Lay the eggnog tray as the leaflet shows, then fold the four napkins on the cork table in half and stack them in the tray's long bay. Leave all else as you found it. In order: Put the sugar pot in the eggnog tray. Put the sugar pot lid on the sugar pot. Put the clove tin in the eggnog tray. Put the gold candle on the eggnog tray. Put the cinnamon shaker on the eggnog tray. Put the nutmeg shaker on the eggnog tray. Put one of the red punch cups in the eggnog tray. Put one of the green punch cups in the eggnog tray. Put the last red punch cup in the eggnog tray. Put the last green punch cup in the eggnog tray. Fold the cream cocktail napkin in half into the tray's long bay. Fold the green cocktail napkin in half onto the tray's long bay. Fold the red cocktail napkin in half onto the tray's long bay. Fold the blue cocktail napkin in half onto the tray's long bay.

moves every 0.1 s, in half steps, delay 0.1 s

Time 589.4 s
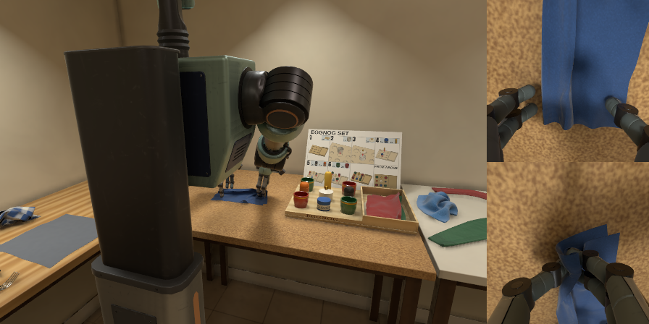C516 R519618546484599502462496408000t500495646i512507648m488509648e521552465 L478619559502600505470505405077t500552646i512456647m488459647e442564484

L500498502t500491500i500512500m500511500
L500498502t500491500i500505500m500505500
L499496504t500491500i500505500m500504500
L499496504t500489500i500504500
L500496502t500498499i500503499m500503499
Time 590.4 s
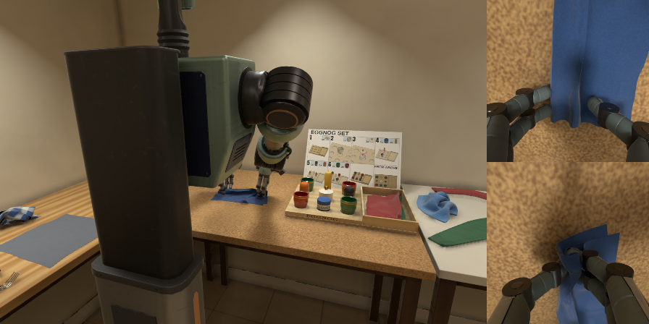C516 R519618546484599502462496408000t500495646i512507648m488509648e521553465 L477619562502600505470505405039t500530645i512474646m488474646e442562486

L500496502
L500498502
L497498503
L497498503
L500498502
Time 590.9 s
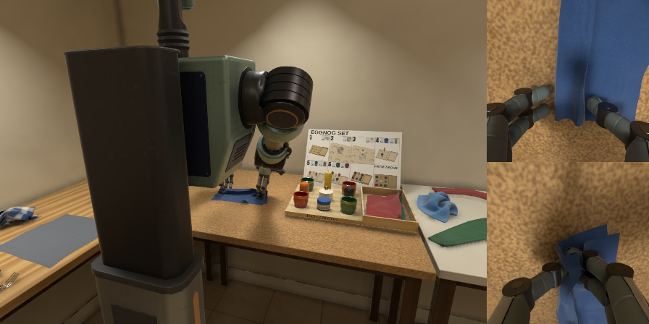C516 R519618546484599502462496408000t500495646i512507648m488509648e521553465 L477618563502600505471505405042t500530646i512471647m488471646e442561488

L500500500
L500504498
L500506498
L499506498
L499506498
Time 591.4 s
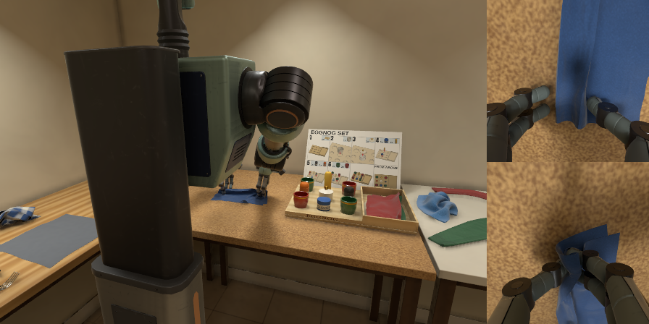C516 R519618546484599502462496408000t500495646i512507648m488509648e521553465 L477620564502600505470505405042t500530646i512471647m488471646e442560489

L499506496
L501502496
L501502496
hold
hold
Lt500509500i500492500m500491500
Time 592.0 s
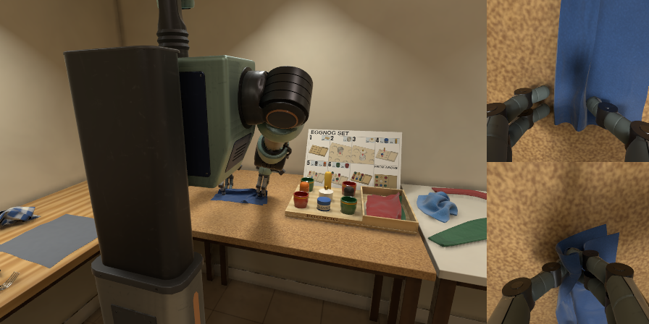C516 R519618545484599502462496407000t500495646i512507648m488509648e521552465 L477621564502600505470505405042t500530645i512471647m488471646e442560489

Lt500520499i500483500m500483500
Lt500532498i500476500m500476500
Lt500539496i500475500m500475500
Lt500534495
Lt500523495
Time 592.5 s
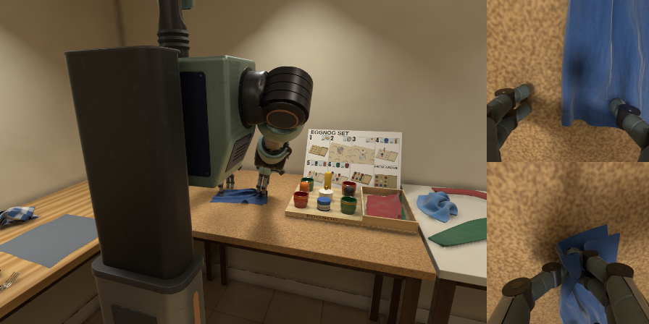C516 R519618546484599502462496408000t500495646i512507648m488509648e521552465 L477621564502600505470505405099t500563644i512446647m488446647e442560489

hold
Lt500497502
Lt500486505
Lt500484505
Lt500486504
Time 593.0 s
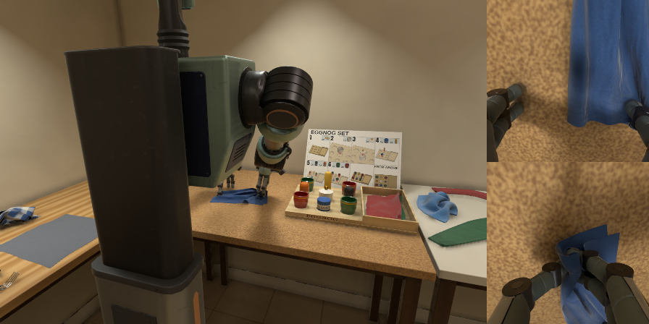C516 R519618546484599502462496408000t500495646i512507648m488509648e521553465 L477621564502600505470505405114t500571643i512441647m488440647e442560489

Lt500488503
Lt500490502
L500502500t500490502
Lt500491501
hold
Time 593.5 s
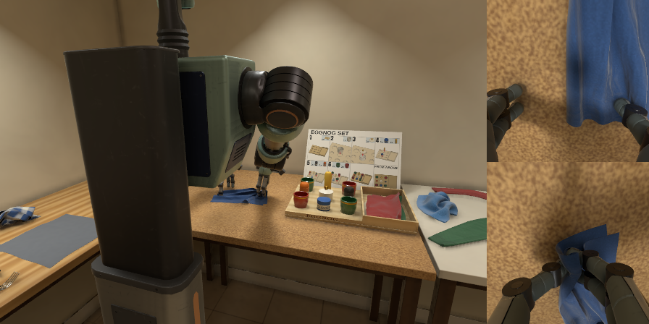C516 R519618545484599502462496407000t500495646i512507648m488509648e521552465 L477621564502600504470504405104t500562646i512441647m488440647e442560489

L500502498
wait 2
Lt500497501
L500502498
Lt500498501
Lt500499500
hold
L501502496t500499500
Lt500499500
Lt500499500
Lt500500501
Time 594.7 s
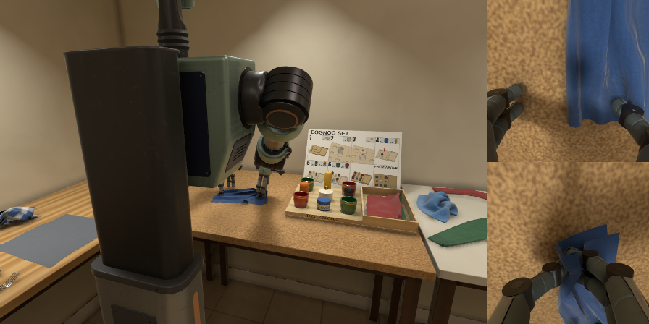C516 R519618546484599502462496408000t500495646i512507648m488509648e521552465 L478621564502600504470505405102t500559646i512441647m488440647e442560489

Lt500501500
hold
L501502496t500501500
L501500496t500501500
L501494496t500501500
L499488496t500501500
L499484498
L499488498
hold
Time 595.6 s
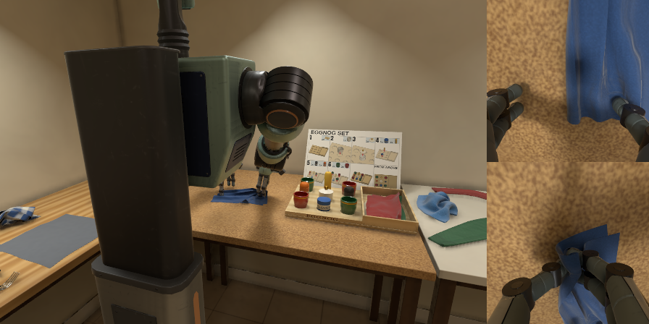C516 R519618546484599502462496408000t500495646i512507648m488509648e521553465 L478619564502600505470505405103t500561646i512441647m488440647e442560488

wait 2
Lt500491500i500507500m500508500
L499496496t500488500i500511500m500512500
Lm500512500
Lt500493500i500511500m500512500
L497498495t500496500i500511500m500512500
